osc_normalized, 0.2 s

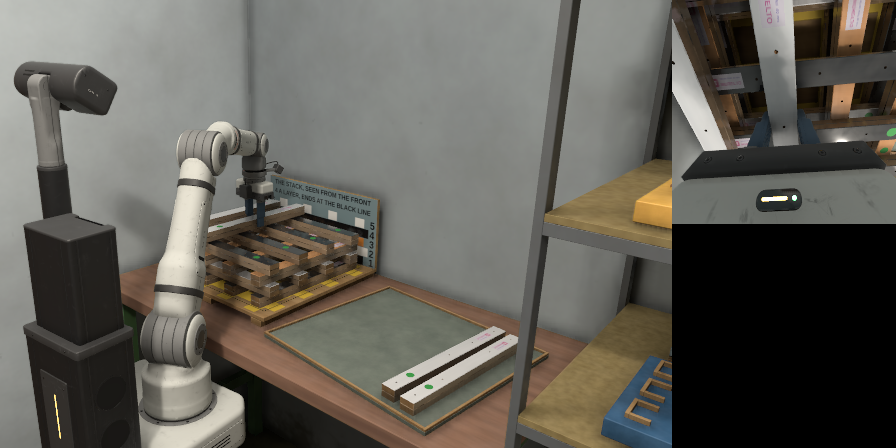R 570 232 168, -1 -1 -100, -10 -99 1, 34. Base. Camera -692 -918 694, 79 54 -30, 57 -82 2

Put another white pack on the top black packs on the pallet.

[0.002, 0.003, -0.031, 0.000, 0.000, 0.000, 1.00, 0.000, 0.000, 0.000]
